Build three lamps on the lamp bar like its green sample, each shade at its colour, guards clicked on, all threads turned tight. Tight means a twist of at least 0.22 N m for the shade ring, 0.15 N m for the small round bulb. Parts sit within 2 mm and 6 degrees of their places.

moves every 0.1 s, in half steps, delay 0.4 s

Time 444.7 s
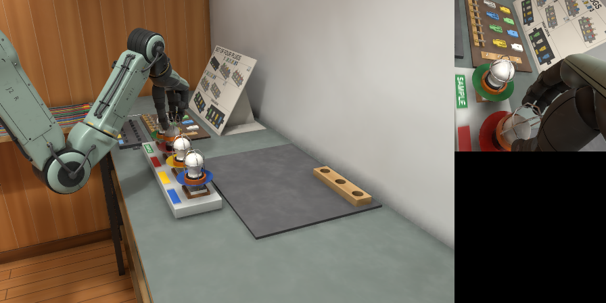C524 R456592519500600500532500595047t519523649i531589650m508590650r487551567e406592444

R500510500t502513498m500492498
R500510500
R500510498
R500510498
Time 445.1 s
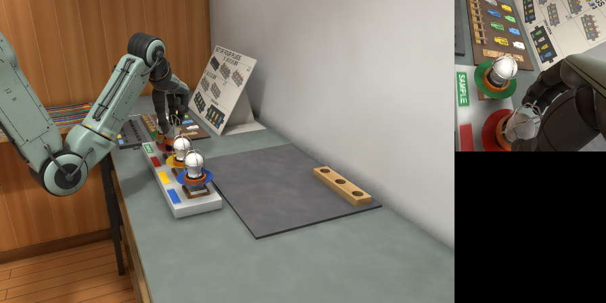C524 R456594519500600500532500595047t519523649i531589650m508590650r487551567e405593443

R500510500
R500510500
R500510500
R500510500
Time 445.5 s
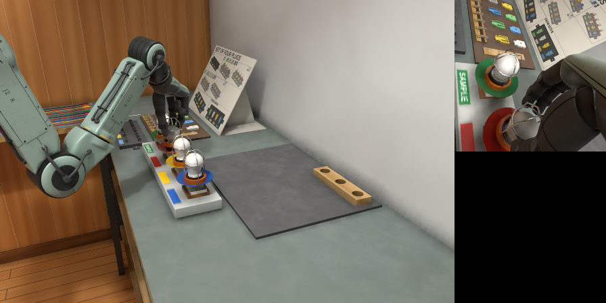C524 R456596519500600500532500595047t520523649i531589650m508590650r487551567e404593442

R500506500
hold
hold
Rt500507499i500497500m500496499
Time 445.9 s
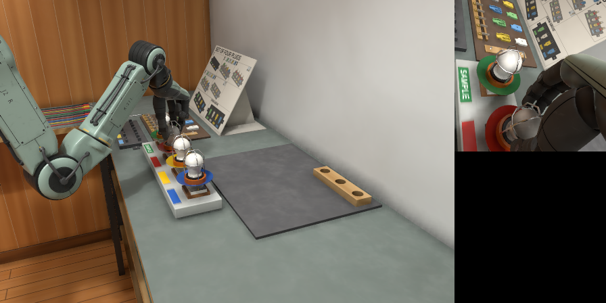C524 R456599519500600500532500595047t520523649i531589650m508590650r487551567e403594441

Rt500501500i500499500m500499500
Rt500499500i500501500m500501500
hold
Rt500499500i500501500m500501500
Ri500501500m500501500
Rt500497500i500504500m500504500
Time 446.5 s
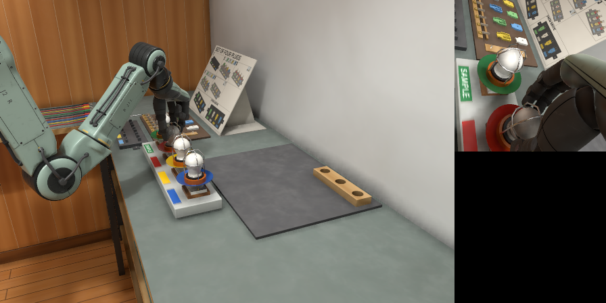C524 R456599519500600500532500595049t520521649i531589650m508590650r487551567e402594441

Ri500503500m500503500
Rr500499502
Ri500501500r500499506
R500498500r500497508
R500496500r500498508
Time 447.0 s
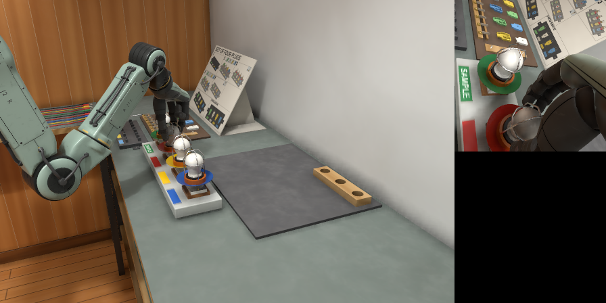C524 R456599519500600500532500595056t520519649i531593650m508594650r487551567e402594441

R500490500r500499506
R500480500r500500504
R500472502
R503464508
